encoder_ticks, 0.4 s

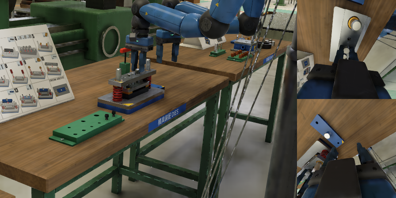R joints 4 -7 111 0 -105 46, 387 -236 130, -1 0 -100, -77 -64 1, 65. L joints -33 19 80 0 -98 -74, 475 -40 128, 0 0 -100, -96 30 0, 21. Torso joints 830. Base. Camera 203 1577 529, 13 -94 -30, -99 -16 7
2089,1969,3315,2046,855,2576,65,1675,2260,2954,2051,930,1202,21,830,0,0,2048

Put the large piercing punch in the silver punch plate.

2089,1969,3315,2046,855,2576,65,1675,2260,2936,2050,948,1202,31,830,0,0,2048
